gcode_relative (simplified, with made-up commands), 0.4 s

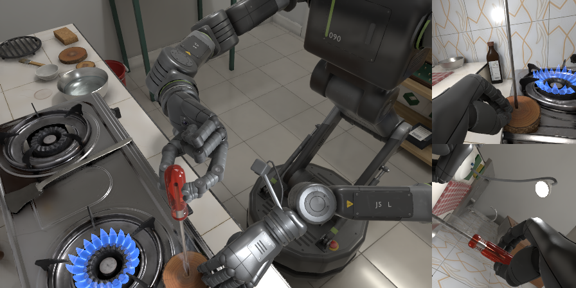R 712 146 345, 88 48 -3, -48 88 0, 17, tips 15 31 124, 23 63 125, 6 63 125, -10 43 56, -22 41 51. L 689 167 100, 49 -42 -76, -87 -32 -38, 0, tips 14 -42 123, 22 -52 126, 4 -50 125, -13 -51 122, -28 -53 109. Base. Camera 837 375 683, -45 -54 -72, -77 64 -1

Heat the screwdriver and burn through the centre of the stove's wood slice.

T1 G91 G1 X0.0 Y0.0 Z0.0 A0.0 B0.0 C0.0 S2.7
